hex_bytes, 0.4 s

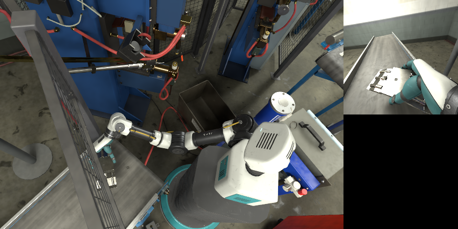R -232 1096 251, 15 70 -70, -95 -9 -29, 84, tips 16 -4 125, 20 97 126, 3 93 126, -13 92 122, -29 102 103. Camera 2114, 9 90 43, 100 -9 0

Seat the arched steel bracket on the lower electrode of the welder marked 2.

67F5A15B857E7CCAAB481800800800800800800800800800800800800808797837
